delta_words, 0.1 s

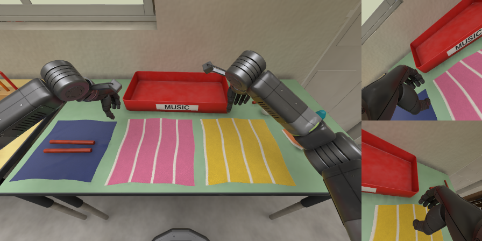R 195 378 428, 0 100 0, 50 0 86, 41, tips 15 19 125, 21 75 126, 4 75 126, -12 76 122, -28 78 109. L -250 386 402, 0 100 0, 0 0 -100, 39, tips 15 -20 124, 21 -74 125, 4 -74 125, -13 -75 122, -28 -76 110. Base. Head 0 40. Camera 512, 0 74 68, 100 0 0

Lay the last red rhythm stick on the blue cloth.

R right 1t500500500i500499500m500499500r500499500l500500500 L right 1 tipaway 0 open 1t500500500i500500500m500500500r500500500l500501500 B513438499
